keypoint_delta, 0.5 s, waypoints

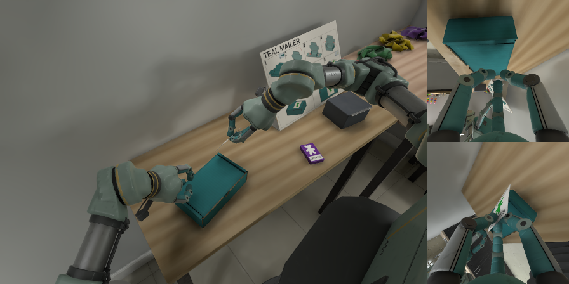R 40 510 490, -58 81 7, 64 50 -58, 0, tips 0 -9 147, 5 3 146, -6 4 146. L -96 560 363, 38 77 51, -92 26 30, 11, tips 0 14 147, 12 -7 147, -12 -7 146. Base. Camera 675, -3 74 67, 100 4 0

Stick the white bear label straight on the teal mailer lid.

R436516432499500498499500498t500511495i488493492m512493493 L499500499497501502505499500t500500500i500500500m500500501 B500500500
